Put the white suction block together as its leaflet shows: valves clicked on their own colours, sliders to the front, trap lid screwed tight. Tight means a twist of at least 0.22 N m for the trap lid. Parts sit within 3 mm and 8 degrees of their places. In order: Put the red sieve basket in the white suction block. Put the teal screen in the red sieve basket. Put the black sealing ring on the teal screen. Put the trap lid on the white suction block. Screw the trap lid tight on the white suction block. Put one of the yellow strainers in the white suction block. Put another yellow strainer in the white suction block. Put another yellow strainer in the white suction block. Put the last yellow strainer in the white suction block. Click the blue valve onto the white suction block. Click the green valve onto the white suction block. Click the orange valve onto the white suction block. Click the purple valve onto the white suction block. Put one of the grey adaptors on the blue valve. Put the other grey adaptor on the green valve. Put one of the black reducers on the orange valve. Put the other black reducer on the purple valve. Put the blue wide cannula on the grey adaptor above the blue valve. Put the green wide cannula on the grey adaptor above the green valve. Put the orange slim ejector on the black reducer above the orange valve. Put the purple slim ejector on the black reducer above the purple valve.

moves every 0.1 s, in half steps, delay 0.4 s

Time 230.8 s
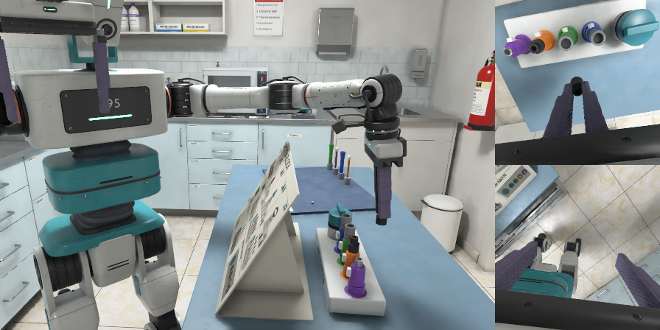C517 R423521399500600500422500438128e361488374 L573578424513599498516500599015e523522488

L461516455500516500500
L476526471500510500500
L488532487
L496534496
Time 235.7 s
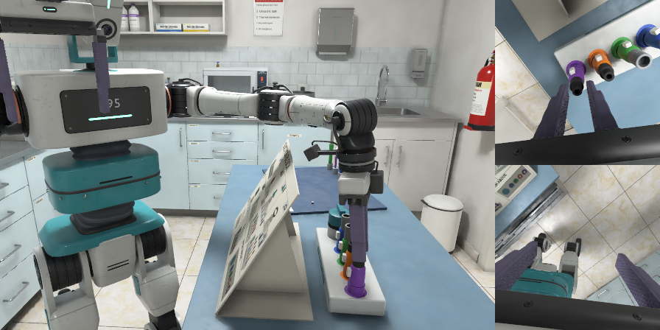C517 R423521399500600500422500438128e361488374 L556586404513599495540499592030e518525476

L516502608507536510500
L514504610508536509500
L515506611508534509500
L517506610510534507500
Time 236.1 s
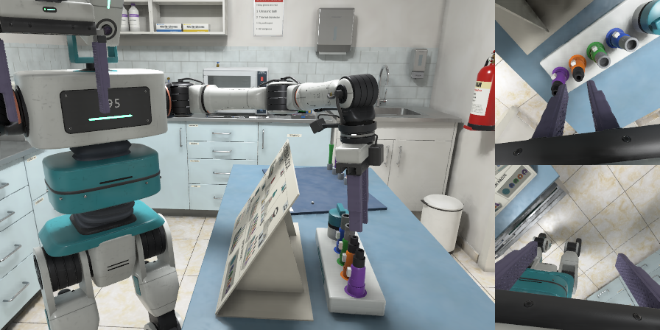C517 R423521399500600500422500438128e361488374 L558578421508600495557499582033e526523495

L517506610510536507500
L517506610510536507500
L517504610510534505500
L517504610510534505500
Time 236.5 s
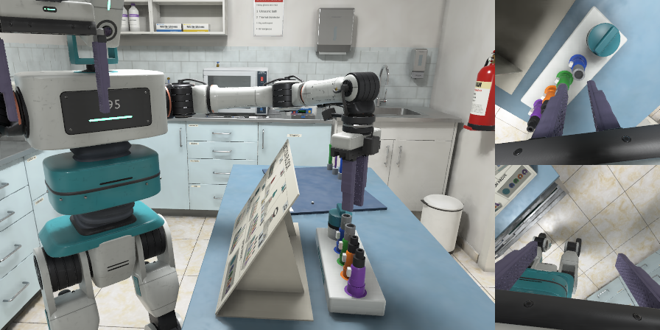C517 R423521399500600500422500438128e361488374 L562579445502600499577499564033e529524514

L517504610510534505500
L518504608511534503500
L520504610511536503500
L520504610511536503500
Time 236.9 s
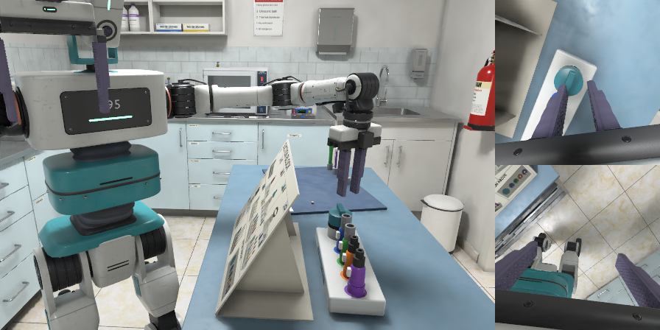C517 R423521399500600500422500438128e361488374 L565580469498600506591499541033e528525530

L520504610511534500500
L520504610511534500500
L520504610511536500500
L521504608511536500500
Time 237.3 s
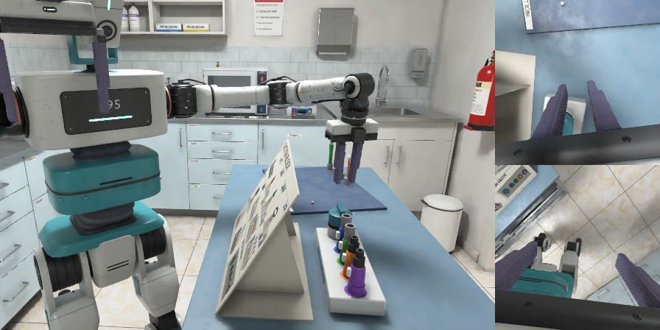C517 R423521399500600500422500438128e361488374 L569581493498599514599500515033e524526544

L521504608511534498500
L521502608510534496500
L523502607510536496500
L523504607511536498500
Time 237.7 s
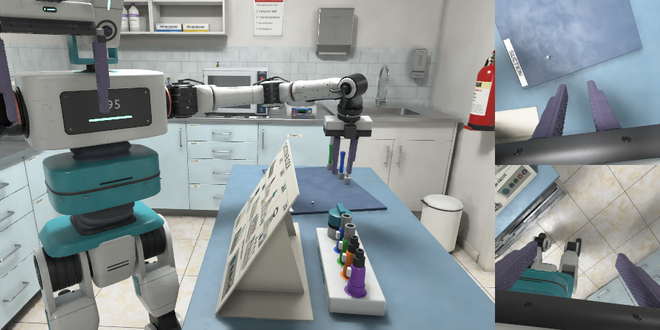C517 R423521399500600500422500438128e361488374 L574582517503598521599500488033e518527556

L523504607510534496500
L523502607509534495500
Re501500499 L523502607509534495500e453506543
L523502607510534493500e452508539
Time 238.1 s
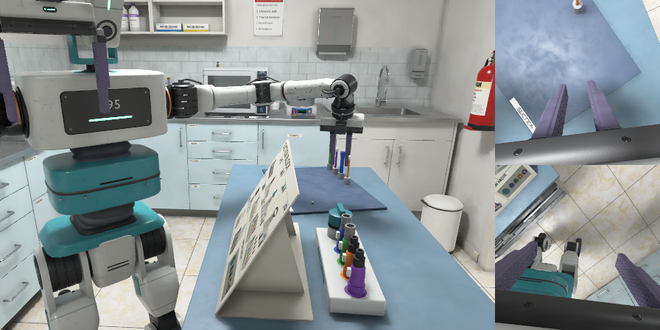C517 R423521399500600500422500438128e361488374 L578583541511596527593500462033e509528568

L523506604509536492500e450506538
L522506600507534493500e458502531
L521508584506528495500e469504520
L519512564504522496500
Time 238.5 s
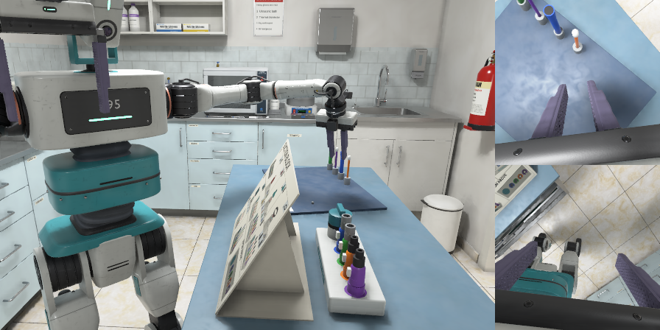C517 R422521399500600500422500438128e361488374 L583583565522593529580500440033e499528577

L517518545504514496500
L513522529503506497500
L507516513
L503504503
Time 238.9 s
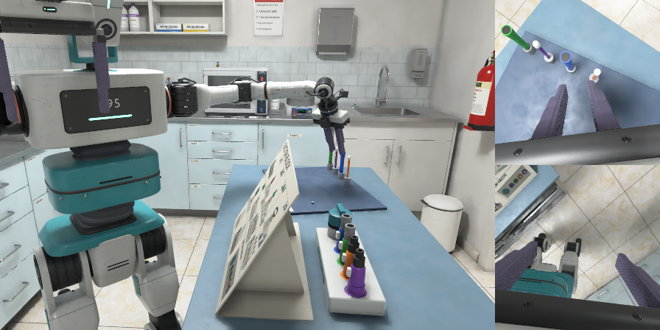C517 R422521399500600500422500438128e361488374 L588585585532591527563500423033e492529582

hold
hold
L508518503
L515534508
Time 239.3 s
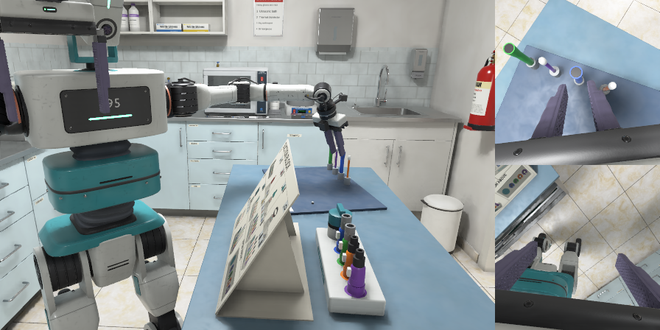C517 R423521399500600500422500438128e361488374 L590589591535590526560500420033e492529582

L518540511
L517540512
L515538511e512512489
L514534509e510510490
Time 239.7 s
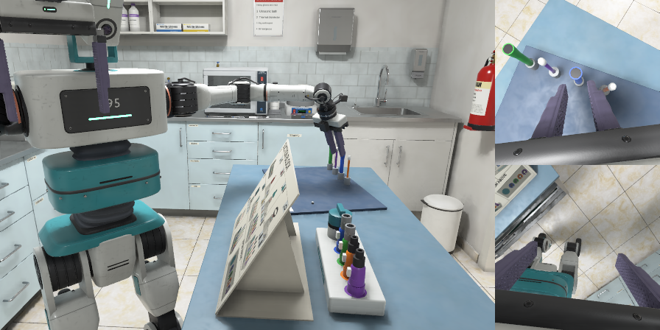C517 R422521399500600500422500438128e361488374 L591591591535590526560500420033e493529581

L511524506
L505514506
hold
hold
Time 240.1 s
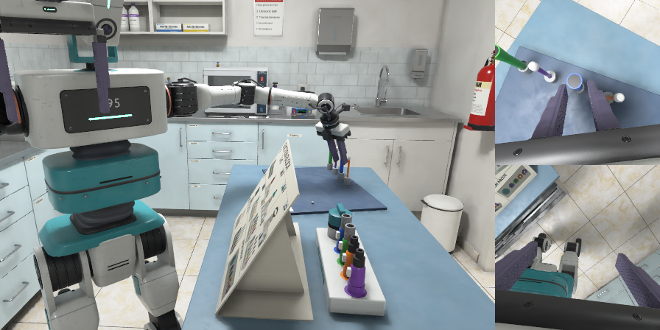C517 R423521399500600500422500438128e361488374 L594600594535590526560500420033e497531579

L500500500500502500467
hold
hold
hold
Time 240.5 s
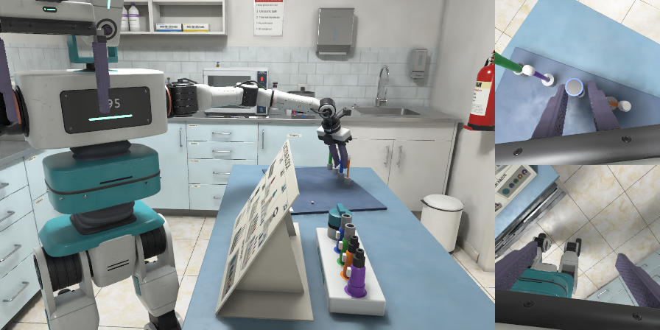C517 R423521399500600500422500438128e361488374 L596603594535590526560500420033e498531578

hold
hold
L500498500
L500480500
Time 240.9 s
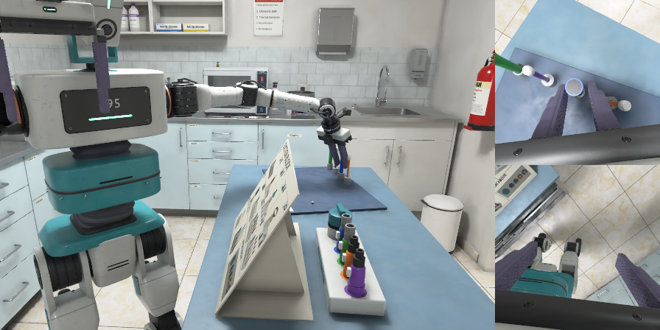C517 R423521399500600500422500438128e361488374 L596603594535590526559500419021e498531578

L500460500
L500454500
L500460500
L500476500
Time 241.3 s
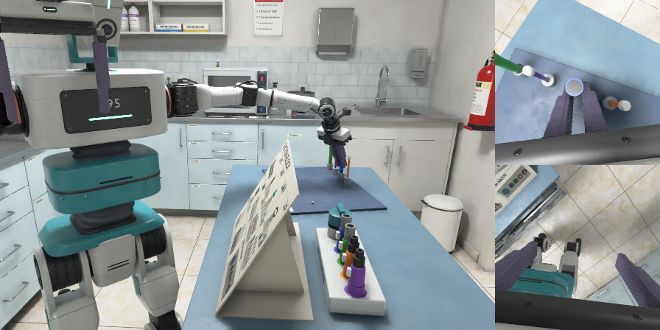C517 R423521399500600500422500438128e361488374 L596601594535590526559500419014e497531578

hold
hold
hold
L497478494
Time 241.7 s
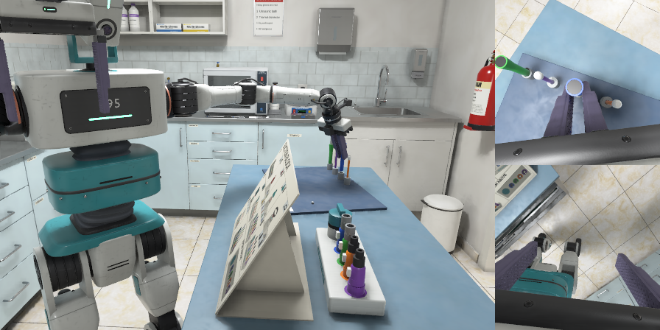C517 R423521399500600500422500438128e361488374 L596593594535590526559500419014e497529579

L491458484
L475456455500502500500e480502513
L462464426500506500500e471506519
L455474413500506500500e472502517
L454484409499506501500e483500511
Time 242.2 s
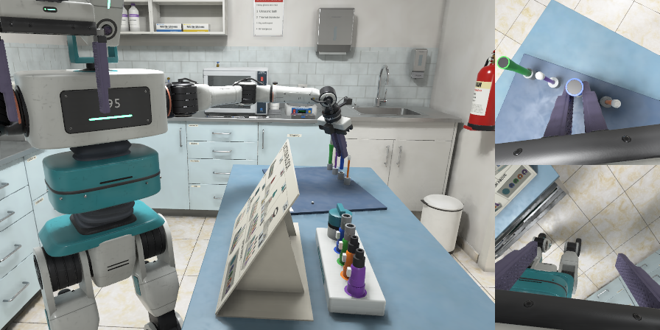C517 R423521399500600500422500438128e361488374 L595589593535590526559500419014e496529580

L458488405499506501500e493502504
L463488401497506503500
L466490398498508504500
L470490397500508503500
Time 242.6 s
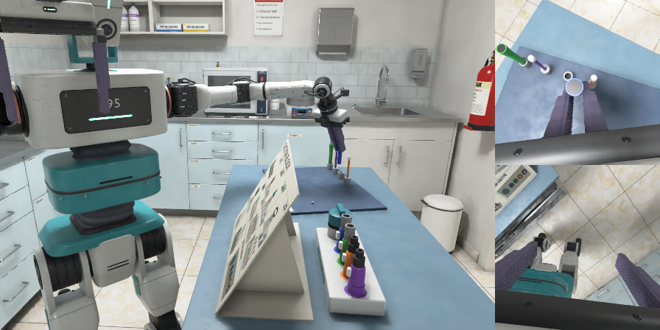C517 R422521399500600500422500438128e361488374 L587582578537589525556500417014e490529583

L473490397499506501500
L474488396499506501500e536502475
L476488397499508501500e541502470
L479488397500508500500e545498464
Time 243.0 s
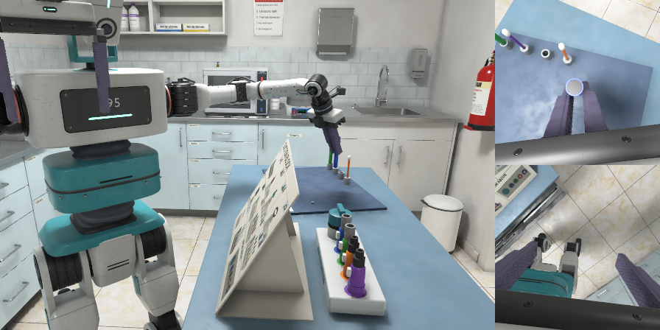C517 R423521399500600500422500438128e361488374 L579579556538590523552500414014e493528582

L479488397500506500500
L481486397499506501500
L481488397499508501500
L481488397500508500500
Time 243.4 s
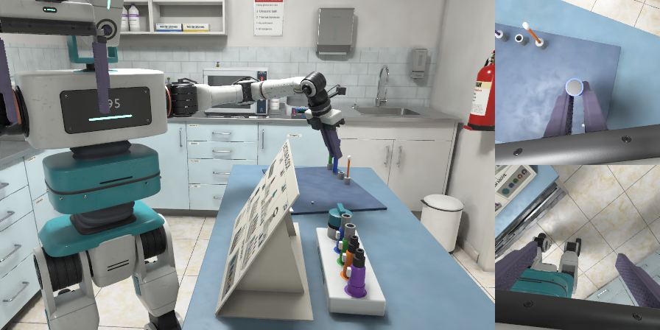C517 R423521399500600500422500438128e361488374 L574577534539590521547500412014e502528575

L483488396500506500500
L484488395499506501500
L484488397499508501500
L484486397500508500500e537490419
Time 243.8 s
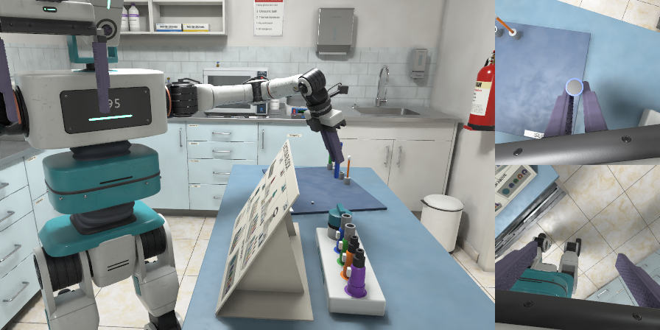C517 R423521399500600500422500438128e361488374 L570574511540590519542500409014e513527563

L484486397500506500500e533484415
L484486397499506499500
L483488396499508499500
L484488397499508499500
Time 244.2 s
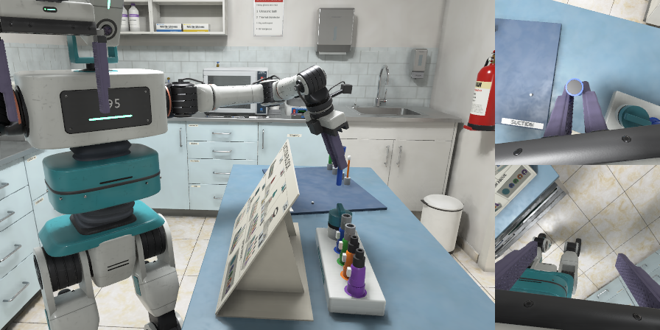C517 R423521399500600500422500438128e361488374 L566571488540590517538500407014e523525546

L484488400499508501500
L485492405499506501500
L487498422499506499500
L491504443e498490453
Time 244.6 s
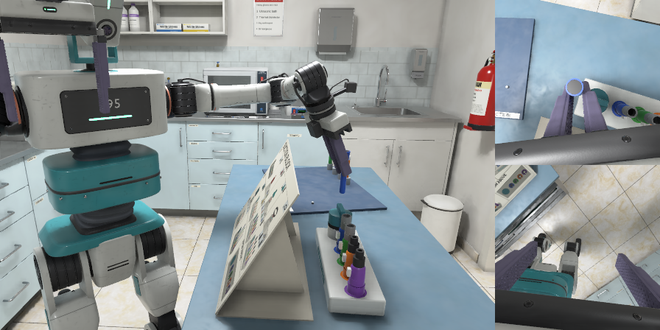C517 R423521399500600500422500438128e361488374 L563568465541590515533500406014e528522526

L496514466e497484473
L498522480499502501500
L499516493
L499506499
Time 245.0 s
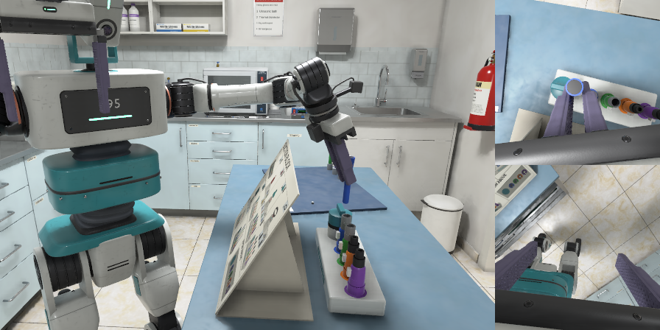C517 R423521399500600500422500438128e361488374 L560567446541590513529500404014e528521510

hold
L500500500
hold
L503504500
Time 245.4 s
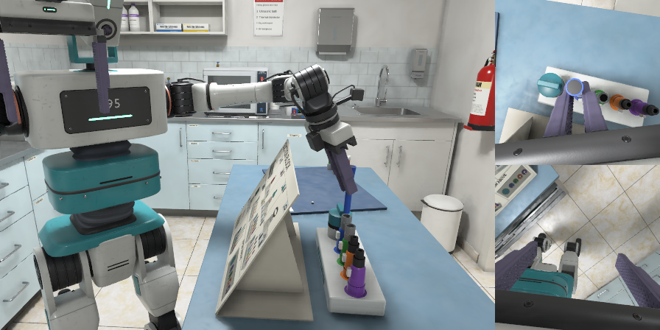C517 R423521399500600500422500438128e361488374 L559570443541590512528500404014e528520509

L503506500
L501508501
L500506500
L500506500
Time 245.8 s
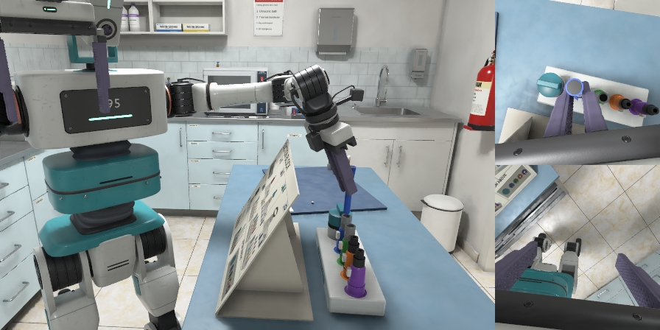C517 R423521399500600500422500438128e361488374 L559571442541590512528500404014e528520509

L500506500
L500506500
L500504500
hold
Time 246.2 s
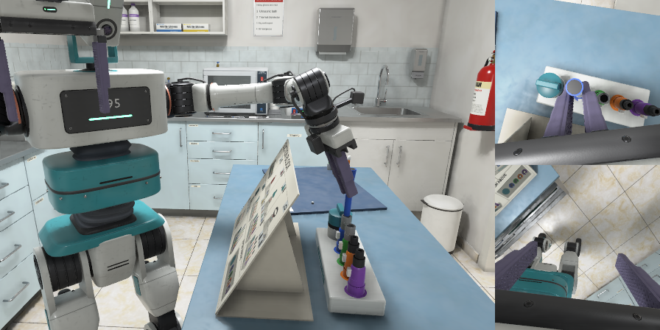C517 R423521399500600500422500438128e361488374 L560572443541590512528500404014e528521509

hold
L500506500
L500512500
L500516500
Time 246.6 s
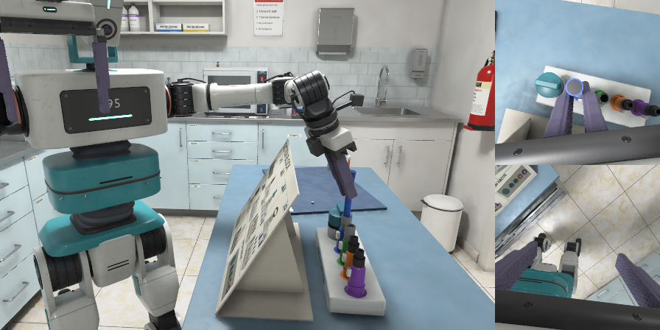C517 R423521399500600500422500438128e361488374 L560573443541590512528500404014e528521509

L499514501
L499508501
hold
hold
L500504500500500500522
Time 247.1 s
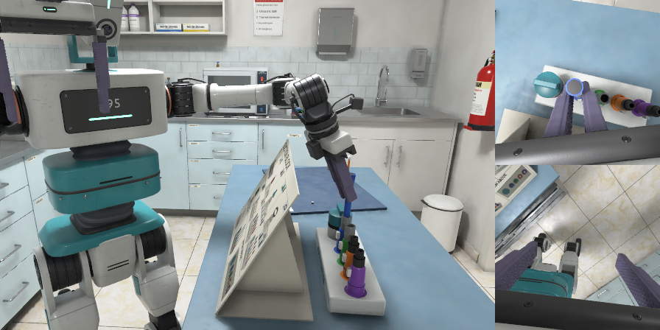C517 R423521399500600500422500438128e361488374 L560576443541590512528500404014e528522509

hold
hold
hold
hold
hold
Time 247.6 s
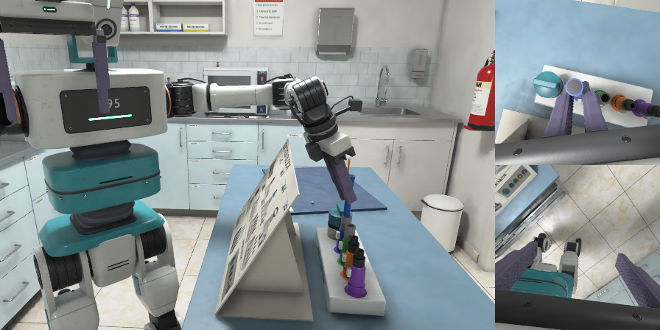C517 R422521399500600500422500438128e361488374 L559576443542590512528499404014e528522509

L499496501
L493476498
L486450497
L478424496e495460488
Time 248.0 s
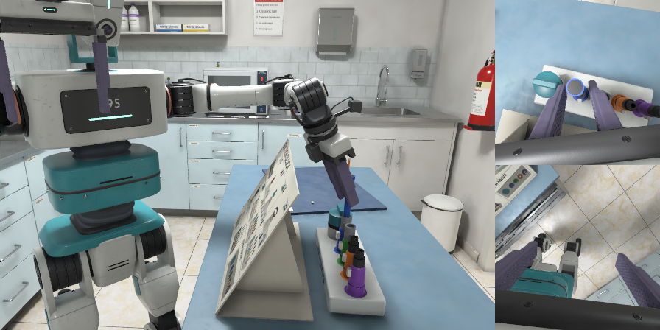C517 R423521399500600500422500438128e361488374 L560576443542590512528500404036e528522509

L476408503e490434495
L482408528501496499500e486422521
L492422556501494501497e487434545
L507460584501492501500e490460572
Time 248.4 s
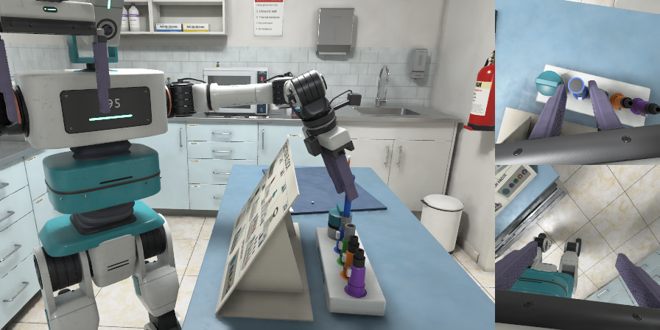C517 R423521399500600500422500438128e361488374 L557569442542590512528499404036e528518508

L520496601501490501500e495492586
L527516606500490500500
L528520604500490500500
L530522603501490501500
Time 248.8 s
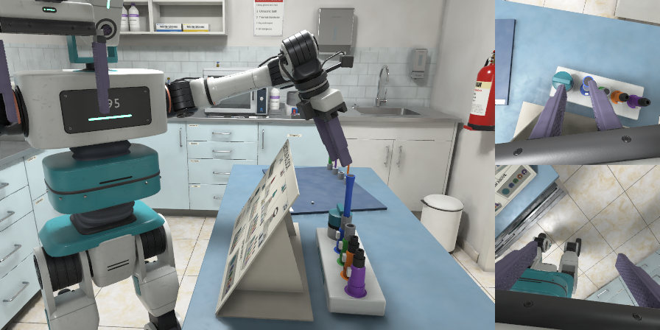C517 R422521399500600500422500438128e361488374 L554551450542590513531499405036e525504518

L529522602503492500500
L527522603503492500500
L528522604500490500500
L528522604500490500500
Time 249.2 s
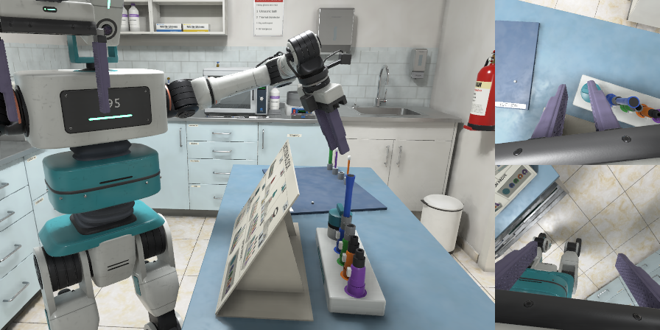C517 R423521399500600500422500438128e361488374 L560554474540590515538499407033e524511538

L527522603501490499500
L529520602503490500500
L530522603503490500500
L528522604500490500500
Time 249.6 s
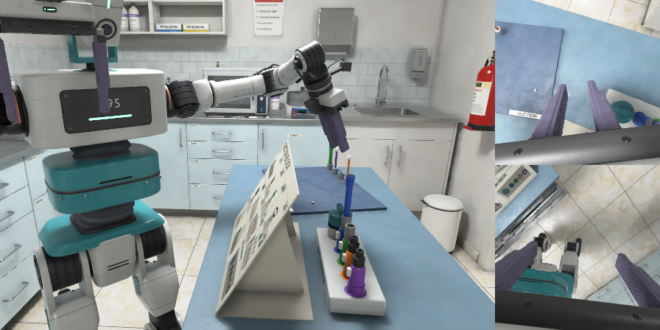C517 R423521399500600500422500438128e361488374 L566559496539590518544499410033e518521555

L526522604500492500500
L526522604501492499500e460536539
L524522603501490499500e465538530
L524520603501490499500
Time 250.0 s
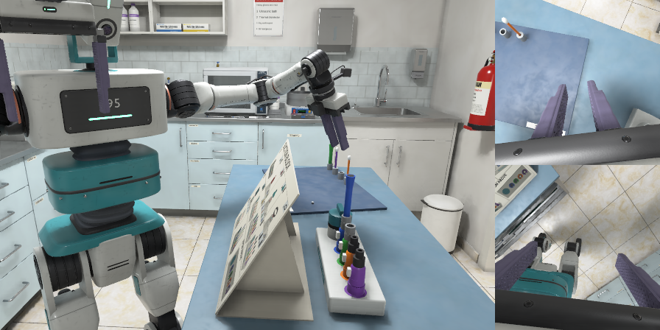C517 R423521399500600500422500438128e361488374 L572564519537590521550500413033e510530567

L524522603501490499500
L523522604501490499500
L521522606501492499500
L519522605501492499500e475520515
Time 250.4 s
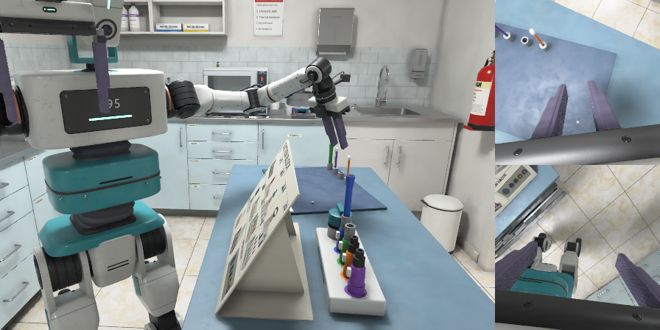C517 R423521399500600500422500438128e361488374 L578569542536590523555500417033e502538574

L519520605501490499500e484514509
L517522604501490499500e486510508
L513522605501492499500e490506507
L509520606501492499500e490504507
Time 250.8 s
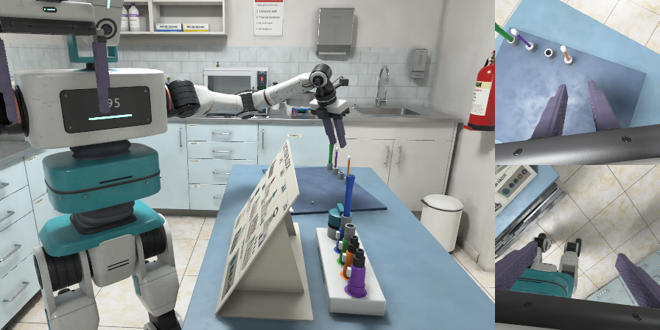C517 R423521399500600500422500438128e361488374 L582574565534590526561500421033e496542578

L504520605501490499500e491502505
L502522605501490499500e494502503
L500522600501492499500
L502522585501494499500
